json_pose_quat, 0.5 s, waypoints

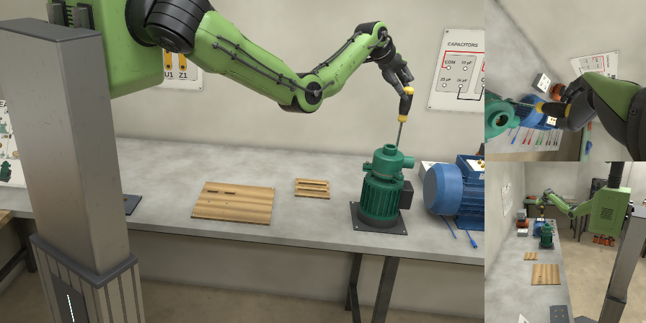R 695 -443 384, 5 -62 -78, 98 20 -10, 34, tips 15 22 124, 24 71 126, 7 71 125, -10 40 66. Base. Camera -530 -760 767, 72 52 -46, 60 -80 2
{"arm": {"position": [0.695, -0.443, 0.384], "rotation": [0.224, 0.585, 0.740, -0.244], "gripper": 0.034, "thumb": [0.015, 0.022, 0.124], "index": [0.024, 0.071, 0.126], "middle": [0.007, 0.071, 0.125], "ring": [-0.010, 0.040, 0.066]}, "base": [0.000, 0.000, 0.000]}

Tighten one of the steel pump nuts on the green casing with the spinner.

{"arm": {"position": [0.695, -0.445, 0.384], "rotation": [0.161, 0.644, 0.716, -0.215], "gripper": 0.011, "thumb": [0.015, 0.024, 0.124], "index": [0.024, 0.066, 0.126], "middle": [0.007, 0.064, 0.125]}}
